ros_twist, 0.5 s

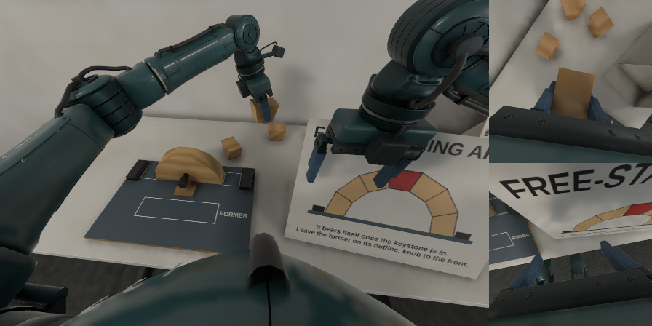R 327 -154 208, 0 0 -100, 0 -100 0, 110. L 593 -4 177, 13 -29 -95, -92 -38 -1, 50. Base. Camera 109 7 452, 69 7 -72, 9 -100 0

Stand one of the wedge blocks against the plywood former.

right_twist: {linear: {x: 0.000, y: 0.000, z: 0.000}, angular: {x: 0.00, y: 0.00, z: 0.00}}
right_gripper: {position: 0.110}
left_twist: {linear: {x: -0.068, y: 0.200, z: 0.021}, angular: {x: 0.47, y: 0.47, z: 1.42}}
left_gripper: {position: 0.040}
cmd_vel: {linear: {x: 0.000, y: 0.000}, angular: {z: 0.000}}
